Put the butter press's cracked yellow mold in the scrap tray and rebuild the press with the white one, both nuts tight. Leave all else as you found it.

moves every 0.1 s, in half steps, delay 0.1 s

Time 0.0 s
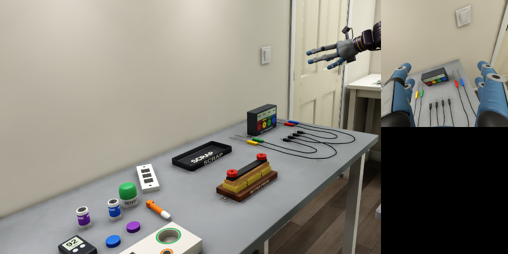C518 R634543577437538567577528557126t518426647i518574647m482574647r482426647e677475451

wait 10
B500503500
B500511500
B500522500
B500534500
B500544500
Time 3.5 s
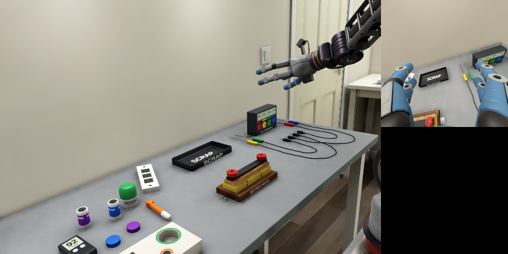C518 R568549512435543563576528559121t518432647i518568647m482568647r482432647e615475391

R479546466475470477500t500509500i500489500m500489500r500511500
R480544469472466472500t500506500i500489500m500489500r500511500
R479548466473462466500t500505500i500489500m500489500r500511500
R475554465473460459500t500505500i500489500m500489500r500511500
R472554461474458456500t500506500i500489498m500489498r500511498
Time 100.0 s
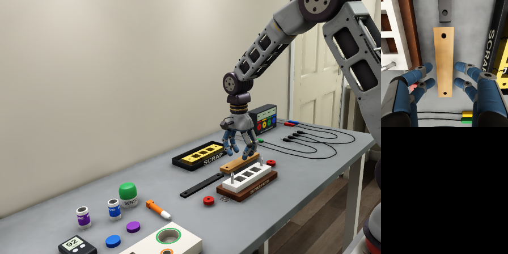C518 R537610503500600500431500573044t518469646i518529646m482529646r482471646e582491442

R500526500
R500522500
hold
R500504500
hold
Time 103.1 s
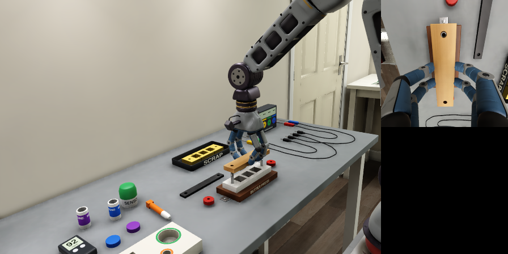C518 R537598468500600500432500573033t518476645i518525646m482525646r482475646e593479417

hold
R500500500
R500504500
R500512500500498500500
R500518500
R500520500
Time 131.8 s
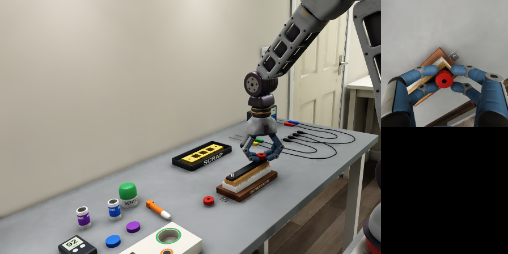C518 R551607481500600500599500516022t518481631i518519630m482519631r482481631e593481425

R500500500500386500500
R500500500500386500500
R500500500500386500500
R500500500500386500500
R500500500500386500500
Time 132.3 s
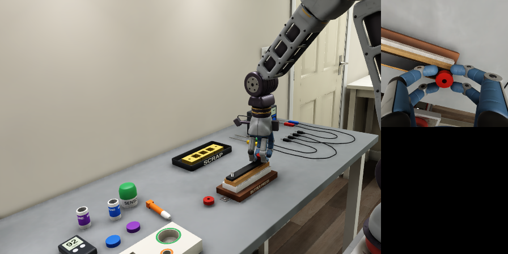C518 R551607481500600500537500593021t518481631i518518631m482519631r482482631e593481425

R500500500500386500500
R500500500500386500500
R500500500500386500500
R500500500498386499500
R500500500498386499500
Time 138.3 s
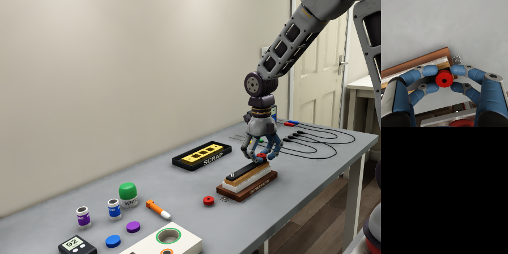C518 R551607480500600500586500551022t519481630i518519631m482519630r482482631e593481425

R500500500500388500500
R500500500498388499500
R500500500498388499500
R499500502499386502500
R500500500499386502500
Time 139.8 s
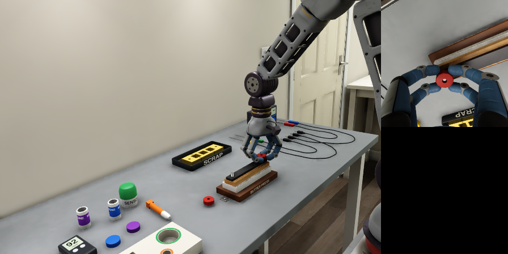C518 R551607480500600500411500455013t519485631i518514631m482514630r482486631e593481425

R500500500500526500500t500501499i500496498m500497498r500504498
R500500500500574500500t500508494i500485490m500486491r500515490
R500500500500602500500t500513491i500479485m500479486r500521485
R500500500500614500500t500508494i500485490m500485491r500515490
R502498501500616500500t499508496i500485492m500486493r500515492
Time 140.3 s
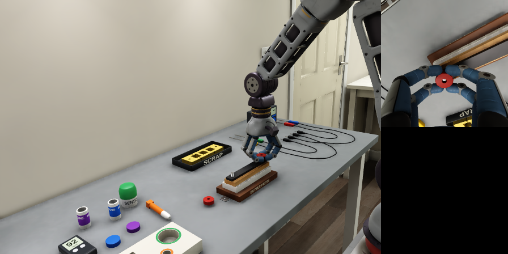C518 R551607481500600500402500481003t519490628i518509629m482508628r482491629e593481425

R503496499500614500500t499506497i500487493m500488494r500514493
R501498498500614500500t499505498i500488494m500489495r500512494
R500498500500614500500t500504498i500491495m500491496r500509495
R500498500500614500500t500502499i500493497m500494497r500507496
R500500500500616500500t500501499i500495498m500496498r500505497
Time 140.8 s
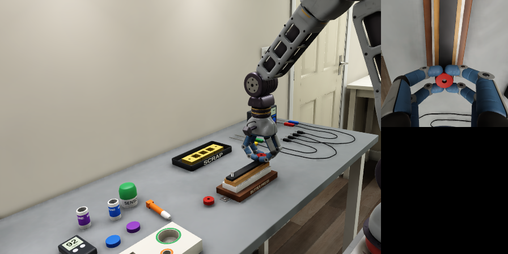C518 R551607481500600500434500575003t518490629i518509629m482509629r482491630e593481425

R500500500500616500500i500497498m500497499r500504498
R500500500500614500500t500501500i500498499m500498499r500503499
R501500498500614500500t500501500r500503499
R500500500500614500500i500498499m500498499
R500500500501614498500
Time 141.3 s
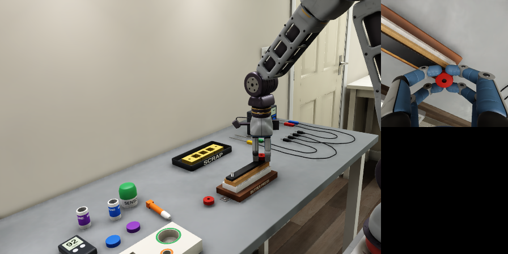C518 R551607481500600500532500595005t518488630i518510630m482510630r482490630e593481425

R500502500501616498500t500501500
R500502500502616501500
R500500500502616501500
R500500500500610500500
R500500500500598500500
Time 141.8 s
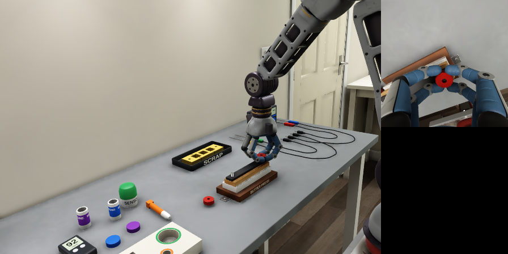C518 R551607480500600500598500521005t518488631i518509630m482511630r482492630e593481425

R500500500500584500500
R500500500500572500500t500502498i500501500r500500499
R500500500500564500500
R499500502500554500500t500503498i500497498
R499500504500538500500t500504498i500495498m500497499r500499500
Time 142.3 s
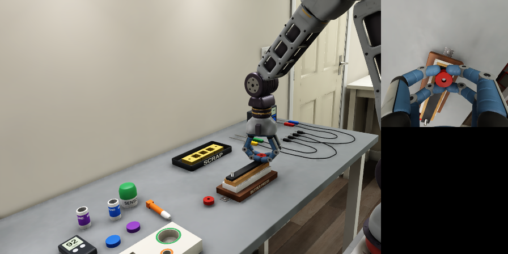C518 R551607480500600500587500451009t518486631i518511630m482509630r482495629e593481425

R500498504500520500500t500505498m500496499r500499500
Ri500494497m500496498
Rt500506497i500494497
Rr500498500
Rt500503498i500497498m500498499r500499500
Rt500501500i500499500m500499500
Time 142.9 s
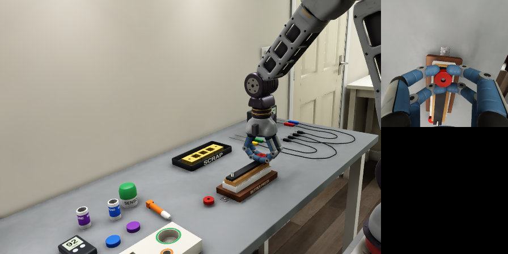C518 R551607480500600501577500437010t518485631i518511630m482509630r482497628e593481424

Rt500499500i500501500m500501500
R500498506
Rt500499500i500501500m500501500r500498500
Rt500499500m500501500r500497500
Rt500495500i500504500m500504500r500493500
Rt500492500i500508499m500509500r500482501
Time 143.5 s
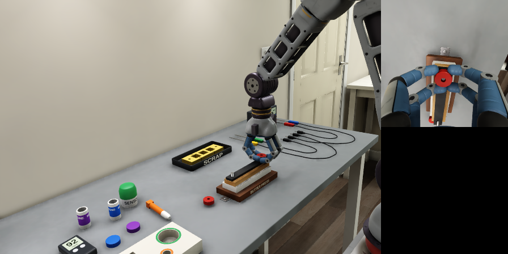C518 R551607480500600501577500436015t519483631i518514631m482511630r482497628e593481425

Rt500491500i500510499m500509500r500477502
Rt500497499i500506500r500478502
Rt500502499i500502500r500488501
Rt500504499i500499500r500500501
Rt500503500r500505501
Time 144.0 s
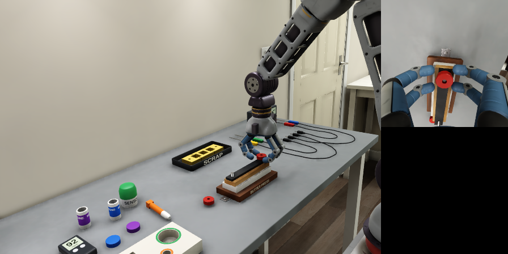C518 R551607481500600500577500436030t519476631i518522630m482521630r482473630e593481425

Rt500502500r500506500
Rr500504500
hold
hold
R500482500t500499500i500501500m500502500r500499500
R497462497500494500500
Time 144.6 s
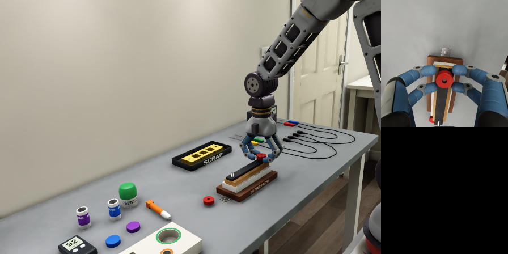C518 R551607481500600500577500436027t519479631i518521630m482521630r482479630e593481425

R484454487500468500500
R468460477500436500500
R462474470498412499500
R462490470498398499500
R463500473500394500500
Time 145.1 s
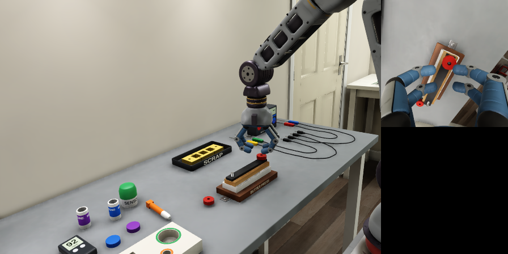C518 R546598476500600500596500472028t519478631i518522630m482523630r482478630e595479419

R467500474499392502500
R471500476499392502500
R470500478500392500500
R469500475500392500500
R469500475498392499500
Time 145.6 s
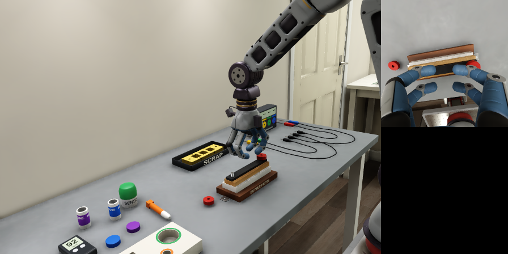C518 R537597469500600501576500564028t519478631i518522630m482523630r482478630e593480417

R471500476497394501500
R470502478499394502500
R468500477499392502500
R468500477500392500500
R469500475500392500500
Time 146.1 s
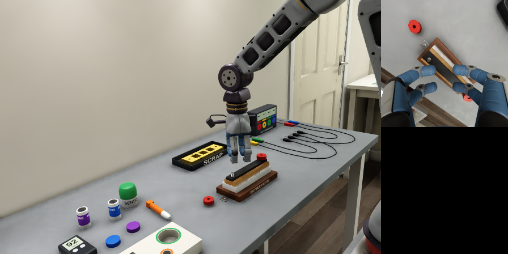C518 R529597463500600500489500599028t519478631i518522630m482523630r482478630e590480416

R471500476500392500500
R471500476498392499500
R470500478498392499500
R468500477499392502500
R468500477499392502500
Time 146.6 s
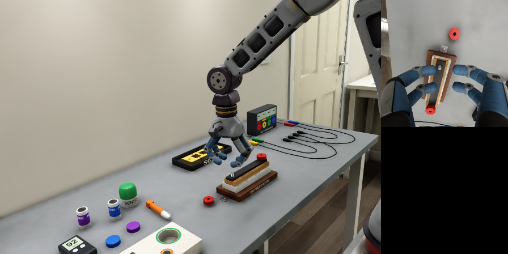C518 R521597456501600500411500545028t519478631i518522630m482523630r482478630e586481415

R469500475500394500500
R469502475500394500500
R471502476500392500500
R470504478498392499500
R470510478498392499500
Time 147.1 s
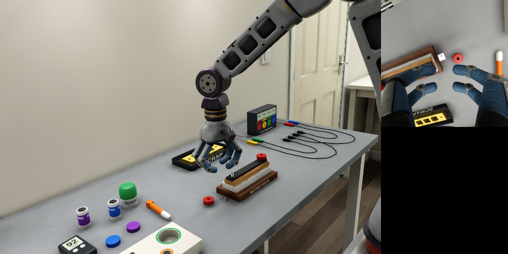C518 R513598450500600500413500451028t519478631i518522630m482523630r482478630e582482414

R472518478500392500500
R476530480499394502500
R481540484499398502500
R488546491500422500500
R495540496500452500500
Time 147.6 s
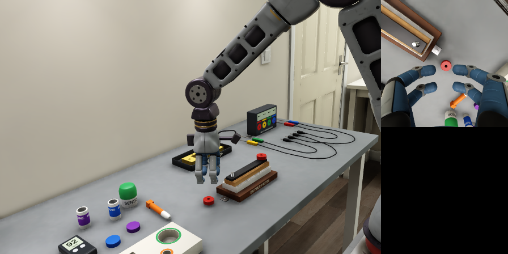C518 R506604445500600500491500400028t519478631i518522630m482523630r482478630e575485415

R498526499500478500500
R500508500500492500500
hold
hold
R500518500t500502500i500498500m500498500r500502500
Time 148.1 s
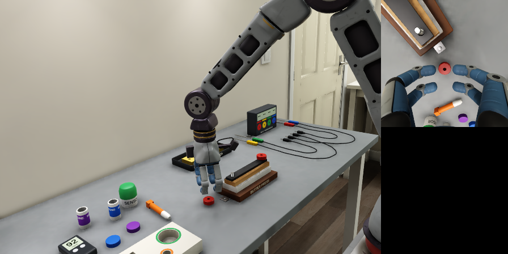C518 R505609444500600500514500401028t519478631i518522630m482523630r482478630e571486416

R500536500t500502499i500498499m500498499r500502499
R500546500t500505499i500494498m500494498r500506498
R500544500t500499500i500499500m500499500r500501500
R500540500t500502499i500496499m500496499r500504499
R500530500t500498500i500502501m500501501r500498501
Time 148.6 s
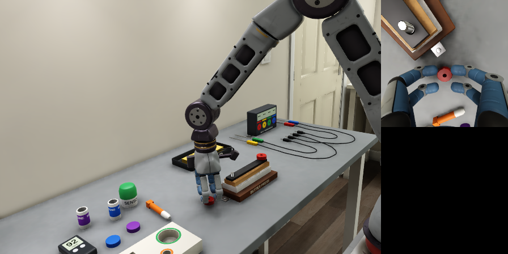C518 R505618444500600500514500401021t519481630i518518629m482519629r482482629e566489418

R500516500t500499501i500502501m500501501
hold
hold
Rt500504500i500497500m500497500r500503500
Rt500506499i500495500m500495500r500504500
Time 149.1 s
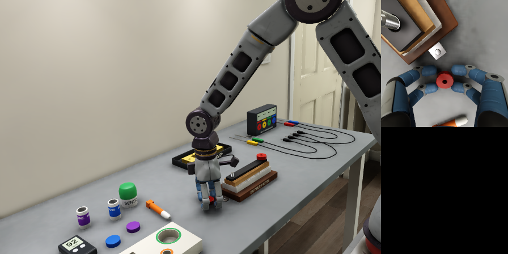C518 R505622444500600500514500401025t519479631i518520630m482520630r482480630e564491419

Rt500506499r500505500
Rt500504500i500495500m500495500r500504500
Ri500495500m500495500r500504500
Rt500502500r500504500
Rt500498500i500499500m500499500r500501500
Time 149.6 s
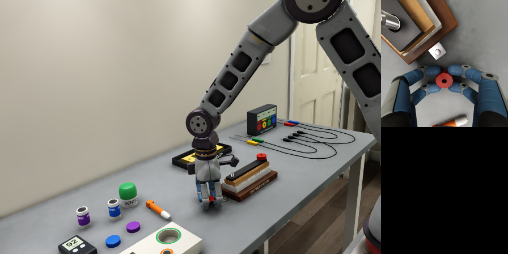C518 R505622444500600500514500401011t519486631i518513630m482513631r482486630e564491419

Rt500506496i500489494m500489494r500511494
Rt500513491i500480486m500480486r500520486
Rt500514491i500479485m500479485r500521485
Rt500511494i500483490m500485491r500517491
Rt500508497i500488495m500491497r500512496
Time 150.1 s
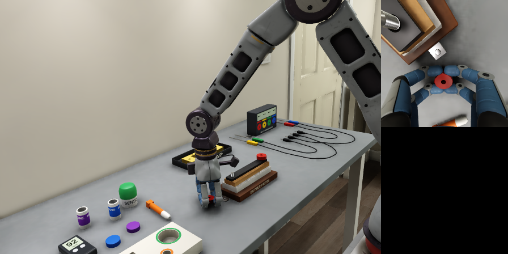C518 R505622444500600500514500401002t519490628i518507627m482505625r482492626e564491419

Rt500506497i500492497m500495500r500509497
Rt499504498i500495499m500498501r500506498
Rt499502498i500496499m500499501r500504499
R500492500t499501499i500498499m500501501r500501500
R500478500t500501499i500499499m500501501r500499500
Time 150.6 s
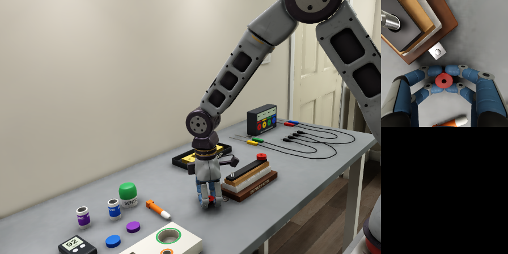C518 R505622444500600500514500401004t518489630i518509630m482508629r482491629e564491419

R504456501500492500500t500501499m500502500r500499500
R509434505500476500500t500500499i500499500m500502501r500499500
R523424513500458500500i500499500
R542430525500444500500t500501500m500499500r500501500
R560448534498438499500
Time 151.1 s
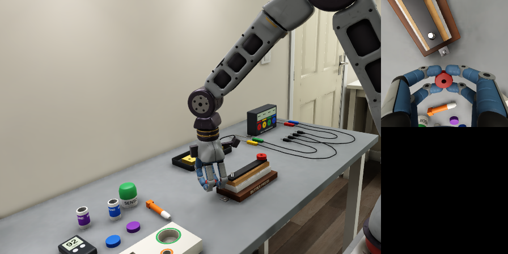C518 R508607446500600500535500406006t518488630i518510630m482510630r482489630e573486416

R569470538498438499500
R562488535500452500500r500501500
R544496524500472500500
R525500514501486498500
R510502506
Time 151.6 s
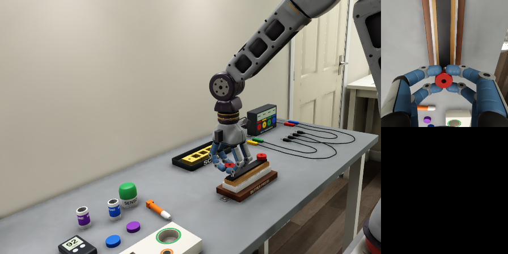C518 R523601454500600499569500428006t519488630i518510630m482509630r482489630e586481415

hold
R500500500
hold
R500504500
R499514497
R500522496
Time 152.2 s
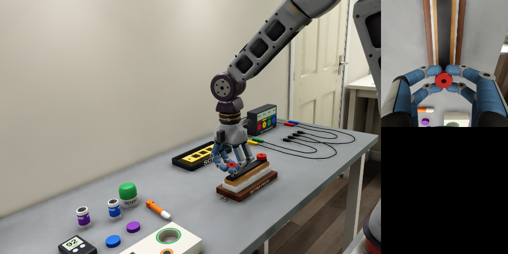C518 R524602455500600500570500429006t519488630i518510630m482509630r482489630e586481415

R499524497
R500516500
R500508500
hold
hold
R498502499500546500500
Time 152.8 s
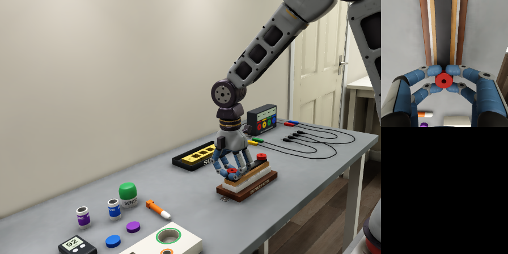C518 R524606454500600500570500429006t519488630i518510630m482510630r482489630e584482417

R498502499500592500500
R498502499500614500500
R498502499500616500500
R500502500500616500500
R500502500501616498500
